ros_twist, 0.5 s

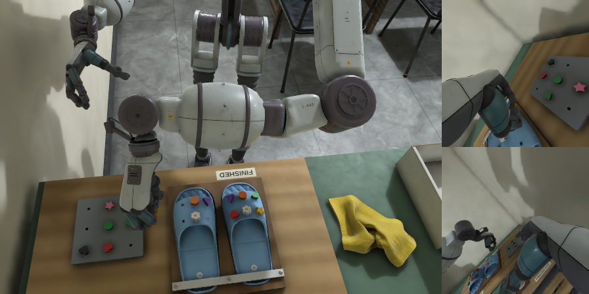R 333 -327 160, 54 81 -25, 84 -53 9, 119, tips 21 -14 152, 30 130 154, 6 130 155. L 677 -115 115, 10 31 -95, -99 13 -6, 2, tips 24 -41 133, 27 -71 135, 9 -56 79. Base. Camera 979 40 875, -56 -2 -83, -10 99 4

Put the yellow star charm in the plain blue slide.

right_twist: {linear: {x: 0.000, y: 0.000, z: 0.000}, angular: {x: 0.00, y: 0.00, z: 0.00}}
right_gripper: {position: 0.119}
right_thumb: {thumb_x: 0.000, thumb_y: 0.000, thumb_z: 0.000}
right_index: {index_x: 0.000, index_y: 0.000, index_z: 0.000}
right_middle: {middle_x: 0.000, middle_y: 0.000, middle_z: 0.000}
left_twist: {linear: {x: -0.007, y: 0.099, z: -0.036}, angular: {x: 0.13, y: -0.05, z: 0.16}}
left_gripper: {position: 0.001}
left_thumb: {thumb_x: 0.000, thumb_y: 0.000, thumb_z: 0.000}
left_index: {index_x: 0.000, index_y: 0.000, index_z: 0.000}
left_middle: {middle_x: 0.000, middle_y: 0.000, middle_z: 0.000}
cmd_vel: {linear: {x: 0.000, y: 0.000}, angular: {z: 0.000}}
